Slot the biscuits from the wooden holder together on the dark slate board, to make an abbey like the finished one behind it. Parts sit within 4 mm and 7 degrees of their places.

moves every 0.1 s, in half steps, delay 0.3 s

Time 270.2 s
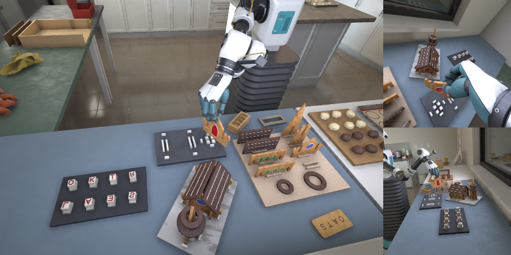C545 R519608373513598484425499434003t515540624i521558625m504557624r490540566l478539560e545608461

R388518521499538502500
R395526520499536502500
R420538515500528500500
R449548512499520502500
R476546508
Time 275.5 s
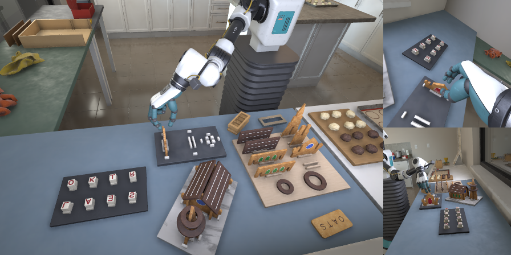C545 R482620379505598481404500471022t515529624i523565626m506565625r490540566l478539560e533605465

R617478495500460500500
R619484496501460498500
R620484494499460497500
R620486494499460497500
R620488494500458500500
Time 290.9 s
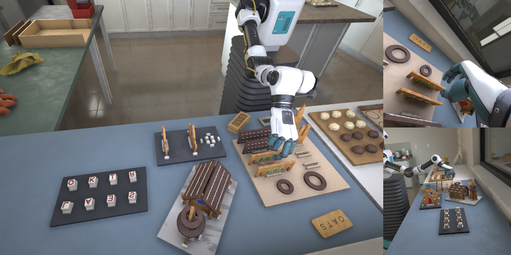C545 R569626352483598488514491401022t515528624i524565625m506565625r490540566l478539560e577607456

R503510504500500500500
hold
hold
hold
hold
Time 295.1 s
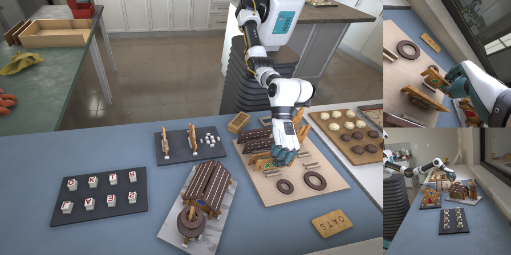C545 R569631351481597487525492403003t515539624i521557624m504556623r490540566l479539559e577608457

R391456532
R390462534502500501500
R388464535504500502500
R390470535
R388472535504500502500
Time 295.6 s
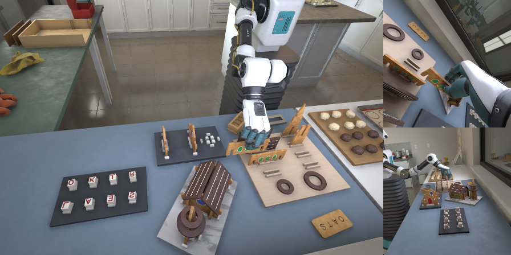C545 R545620358481598489525494403003t515539624i521557624m504556623r490540566l479539559e561607457

R388478535
R388482535503500499500
R390490535503500499500
R393496533
R407508528502500501500
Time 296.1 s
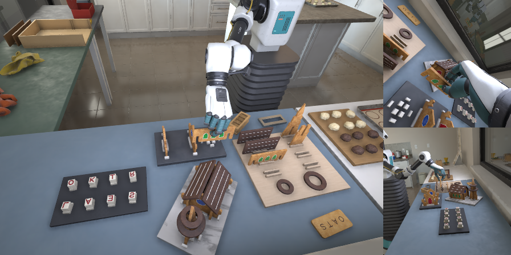C545 R514614367480598492525497403003t515539624i521557624m504556623r490540566l479539559e538602461

R429518524
R456524516501500503500
R479526510
R495518504
R502510505
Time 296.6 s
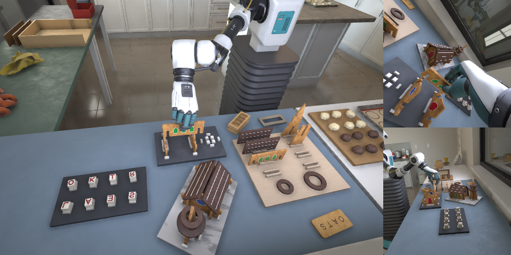C545 R493617372480598494525499403002t515539624i521557624m504556623r490540566l479539559e527598465

R503500504
R503498504500500500500
hold
hold
hold
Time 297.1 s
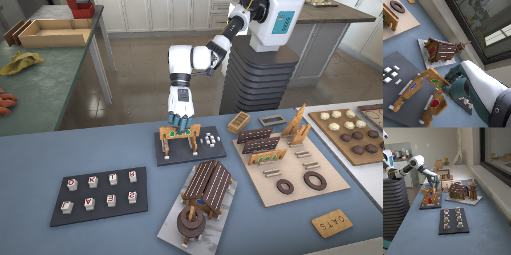C545 R492621373480598494525499403002t515539624i521557624m504556623r490540566l479539559e526600466

R503496504499500497500
R503498504497500496500
R500506504496500495500
R500514504496500495500
R500522504497500496500
R503522504
R503524504
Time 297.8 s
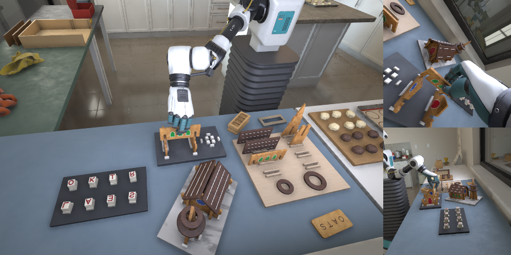C545 R493622373482598492525497403002t515539624i521557624m504556623r490540566l479539559e525601468

R503522504
R503516504
R503512504
hold
hold
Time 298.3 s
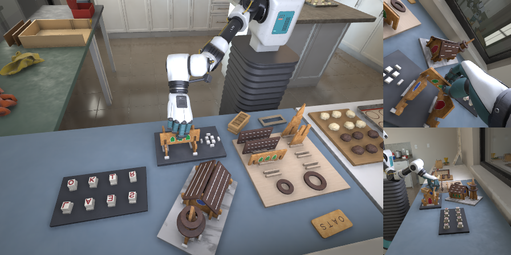C545 R492628373484598492525496403002t515539624i521557624m504556623r490540566l479539559e525603469

hold
hold
R502498505498500499500
R504500506
R502504505
R503506504
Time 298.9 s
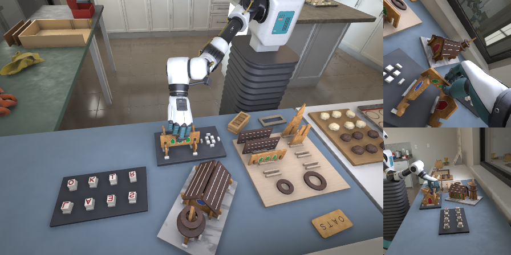C545 R493630373484598492525496403002t515539624i521557624m504556623r490540566l479539559e525604469

R503508504
R503510504
R503508504
R503508504
R503508504
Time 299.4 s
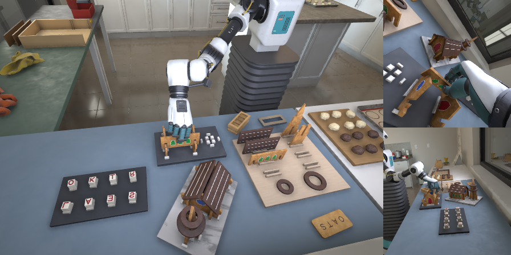C545 R493633373484598491525495403002t515539624i521557624m504556623r490540566l479539559e524605471

R501508503
R503508504
R503508504
R503508504
R501508503
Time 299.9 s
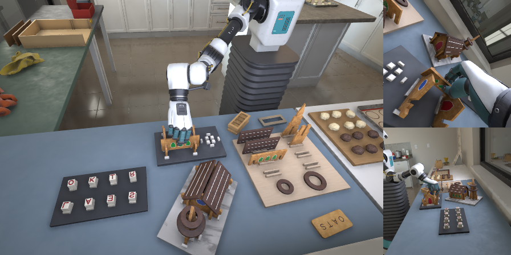C545 R493635373484598491525495403002t515539624i521557624m504556623r490540566l479539559e524606471

R501508503
R503508504
R503508504
R503506504
R503506504
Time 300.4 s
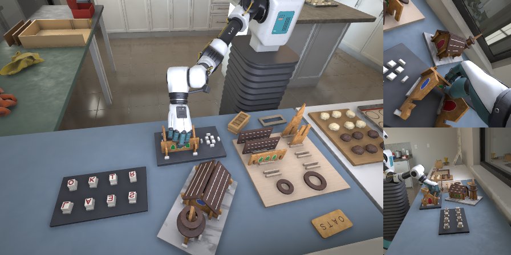C545 R493638373484598491525495403002t515539624i521557624m504556623r490540566l479539559e525607471

R503504504
R503502504
hold
hold
Rt500506498i500497499m500497499
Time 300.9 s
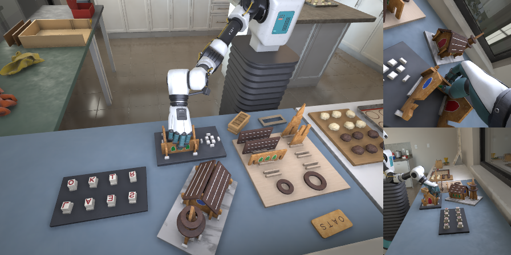C545 R493640373484598491525495403002t515539624i521557624m504556623r490540566l479539559e525608472

Rt500501500i500500501m500499500
Rt500498500i500502500m500502500
Rt500496500i500504500m500505500
Rt500490500i500508500m500508501
Ri501508501m501508502
Ri502503501m502503502
Ri502500500m502501501
hold
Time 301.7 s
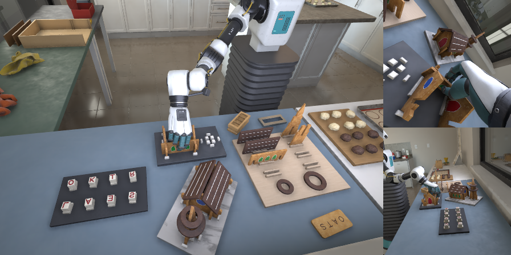C545 R493641373484598491525495403012t514535624i521561625m504561623r490540566l479539559e525608472

Rt501500500i501500500
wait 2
R503490504
R503482504
R501466503
R505452503
R525434499
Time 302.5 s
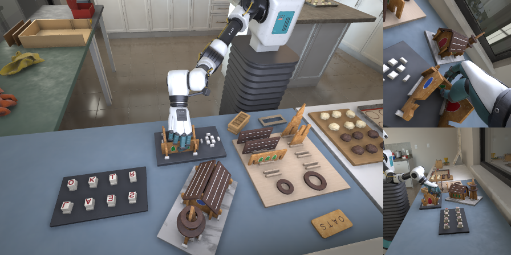C545 R493641373484598491525495403022t515528624i524565626m506565625r490540566l479539559e525608472

R551426497
R582432493501502503500
R602450490
R615466487
R617476486502500501500
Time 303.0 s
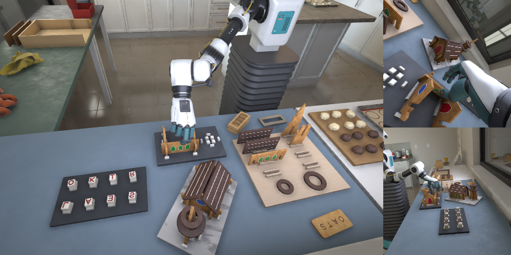C545 R497630372484598491525495403022t515528624i524565626m506565625r490540566l479539559e525606470

R617482486504500502500
R617488486504502502500
R617490486
R619496487501502503500
R618500489
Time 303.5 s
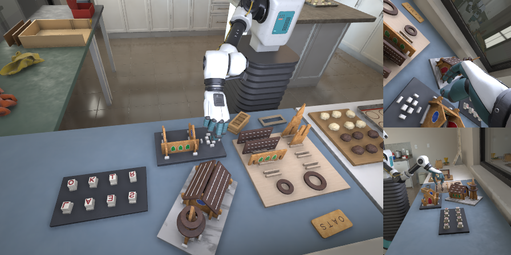C545 R523622369482598492524497403022t515528624i524565626m506565625r490540566l479539559e540611465

R616506488503500504500
R613514486
R608522486
R590530490502502501500
R568532495
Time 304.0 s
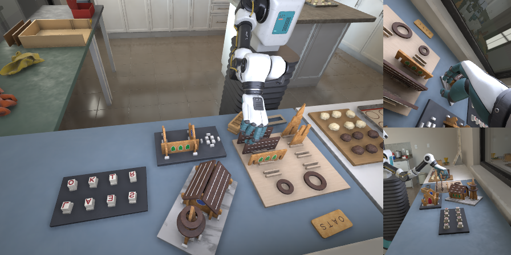C545 R551622366480598494523499403022t515528624i524565626m506565625r490540566l479539559e562613460

R539532498
R520528501
R506520501
R503510504
R501502503
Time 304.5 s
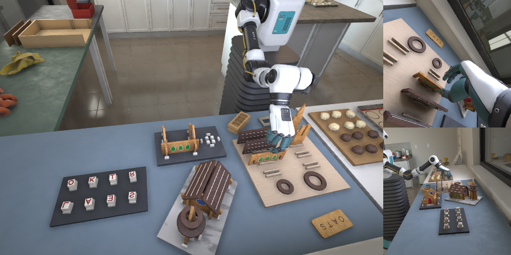C545 R570630363479598496522500402022t515528624i524565626m506565625r490540566l479539559e577614460

hold
hold
hold
hold
hold
hold
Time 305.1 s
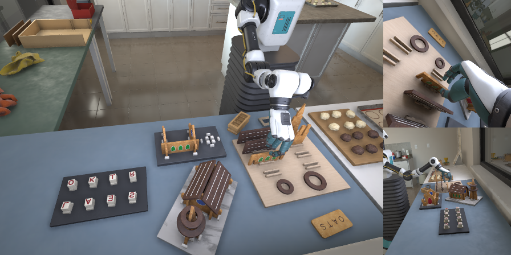C545 R571633363480598496522500402022t515528624i524565626m506565625r490540566l479539559e577615461

hold
R502504501t500503499i500498499
R502512501t500507498i500496499m500498499r500500499l500501499
R502526501t500502500i500499500m501500500r500500501l501500500
R501532503500498500500t500504500i500498500m500498500r500500499l500500499
R501530503t501506498i499497499m500497499r500500497l500500497
R501522503t500499501i500499501m500498501r500500501l500500501
Rt500500501i500499500m500499500r500500501l500500501
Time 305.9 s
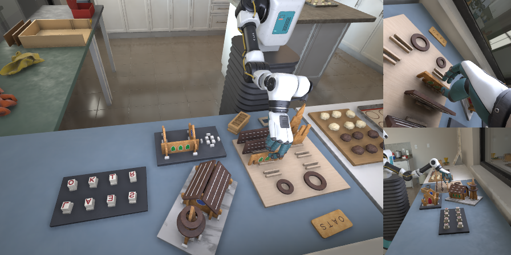C545 R571638363480598496522500403016t515532624i524563625m506564625r490540566l479539559e577617462

Rt499494502i501502501m500502501r500500502l501500502
Rt500498500i500501500m500500501
R501496503t500498500
Rm500499500
hold
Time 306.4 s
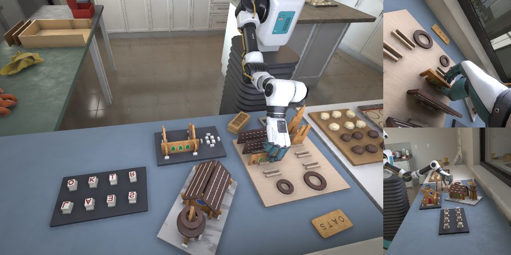C545 R571641363480598496523500403015t515532624i524562625m506563625r490540566l479539559e576618463

Rt500505500i498496499m499495498
Rm499495498
Rt500505500i498496499m499495498
Rt501507499i499496499m499495498
Rt501507499i500496499m499496498
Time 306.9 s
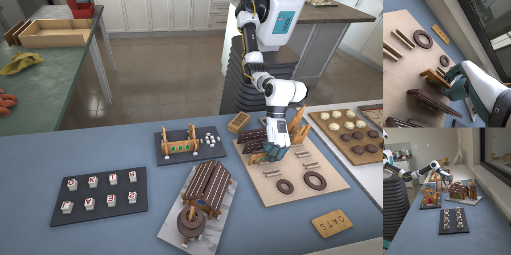C545 R571641363480598496523500403010t515535624i522560625m505559624r490540566l479539559e576618463

Rt501508498i500496499m499495498
Rt501510497i500496498m500495497
Rt500511497i500495499
Ri499495498
Rt500511496
Rt500512496
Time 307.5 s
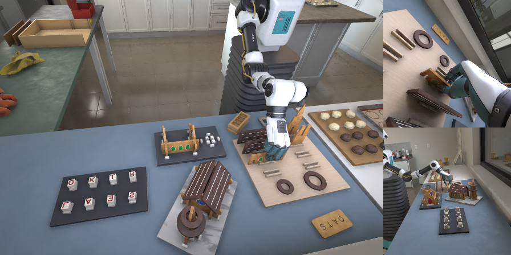C545 R571641363480598496523500403003t515538624i521556624m504556623r490540566l479539559e576618463

hold
hold
R501490503
R501484503
R501468503
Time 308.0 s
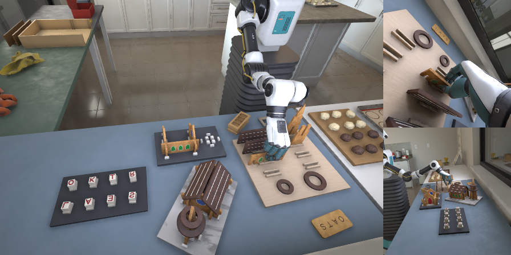C545 R571641363480598496523500403003t515539624i521556624m504556623r490540566l479539559e576618463

R495454504
R471438512
R441432523
R416430531
R407438536
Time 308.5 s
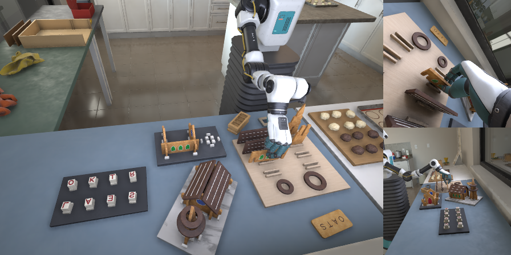C545 R570635363480598495523500403003t515539624i521557624m504556623r490540566l479539559e575616462

R403446536502500501500
R399452538
R398458537
R397460539
R397464539500498500500
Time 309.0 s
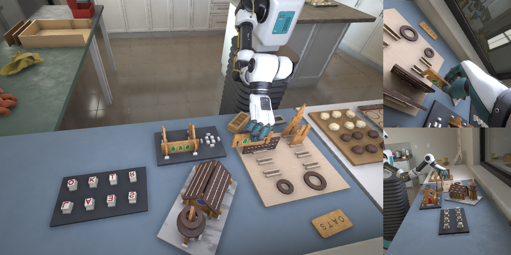C545 R551622369479598495523500403003t515539624i521557624m504556623r490540566l479539559e562615461

R395466538
R392470539
R392474539
R394478540
R394484540503500499500
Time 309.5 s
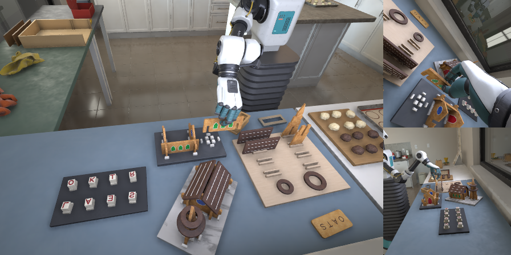C545 R523613378479598496524501403003t515539624i521557624m504556623r490540566l479539559e534611467

R394494540
R402508537500500500500
R429528529
R458544517
R485544508
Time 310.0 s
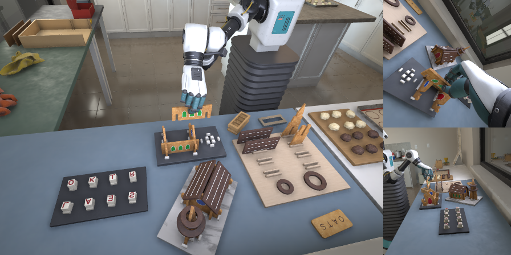C545 R500610386480598497524502403003t515539624i521557624m504556623r490540566l479539559e517604476

R498532504
R503518504
R503510504
R501502503
hold
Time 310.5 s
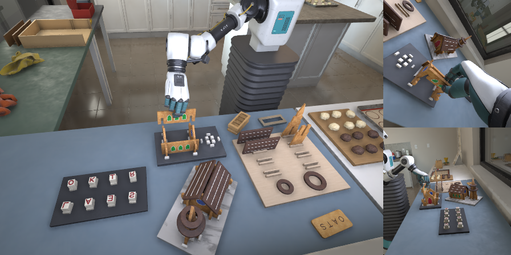C545 R489619390479598496524501403003t515539624i521557624m504556623r490540566l479539559e509604485

R504498502
hold
hold
hold
hold
R503496504
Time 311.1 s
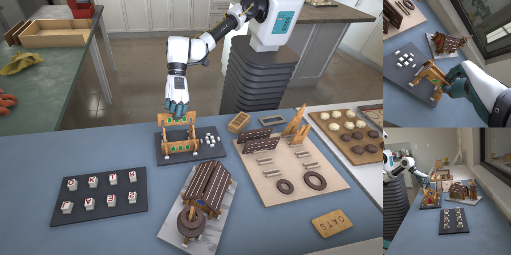C545 R489621390479598496524501403003t515539624i521557624m504556623r490540566l479539559e509604486

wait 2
R503496504503500499500
R503498504504500497500
R503506504504500497500
R501514503504500497500
R501520503
R503520504
R503522504
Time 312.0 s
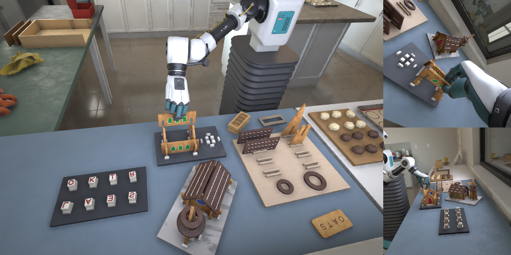C545 R489622390481598498524503403003t515539624i521557624m504556623r490540566l479539559e510604485

R503520504
R501516503
R501512503
hold
hold
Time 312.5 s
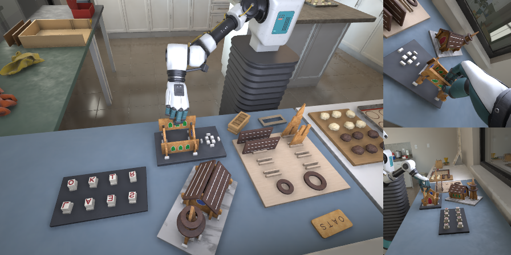C545 R489628390481598499524504403003t515539624i521557624m504556623r490540566l479539559e510606486

hold
R503496504
R503498504
R503502504
R503504504
R503506504
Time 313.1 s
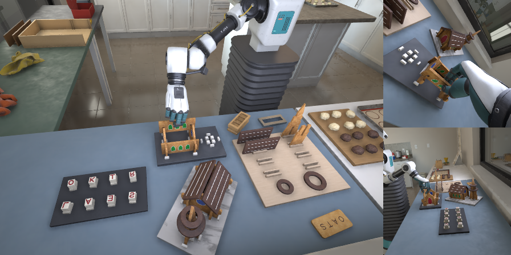C545 R489630390481598499524504403003t515539624i521557624m504556623r490540566l479539559e510607486

R501508503
R501508503
R501508503
R503508504
R503510504
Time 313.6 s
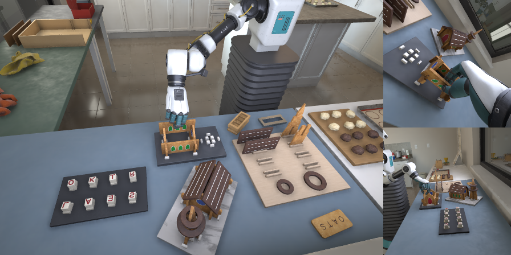C545 R489633390481598499524504403003t515539624i521557624m504556623r490540566l479539559e510608487

R504510502
R503496504
R505492503
hold
hold
